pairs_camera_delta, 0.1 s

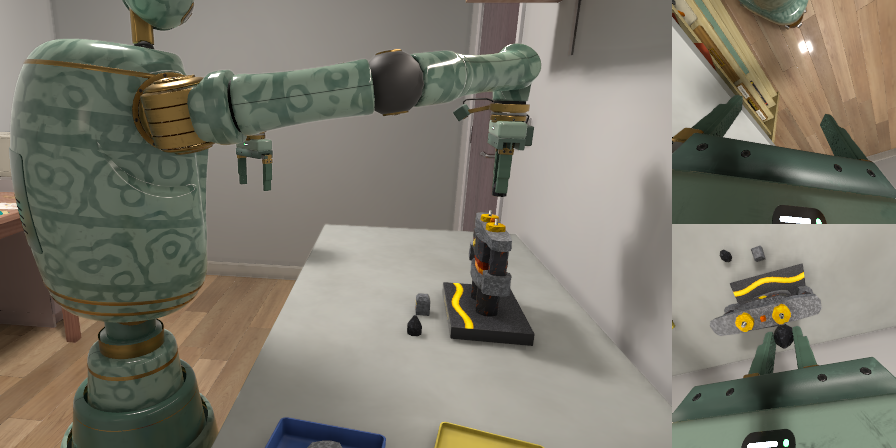R 315 -74 908, -2 96 27, 15 -26 95, 25. L -223 -113 1301, -2 96 26, -67 -21 71, 110. Base. Camera 422, 2 -96 -26

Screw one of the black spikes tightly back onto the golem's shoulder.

R: position x=-2 y=+3 z=+1 grip=-6 | L: position x=+0 y=+0 z=+0 | base forward=+0 left=+0 turn_left=+0.0
